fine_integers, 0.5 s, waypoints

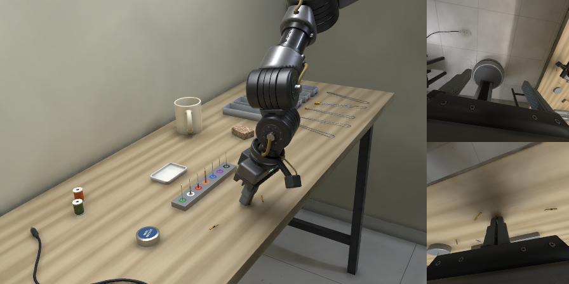R 526 -519 15, 1 -38 -93, 100 1 0, 3. L 509 -53 366, 0 0 -100, 0 -100 0, 110. Camera 1218 -20 562, -69 -58 -43, -63 78 -5
52623,-51901,1490,20019,20136,-3873,278,50908,-5261,36646,-31402,3,4,11000

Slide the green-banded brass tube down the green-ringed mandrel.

52786,-52030,4388,20456,19361,-3755,0,50974,-5294,36627,-31398,-1,9,11000
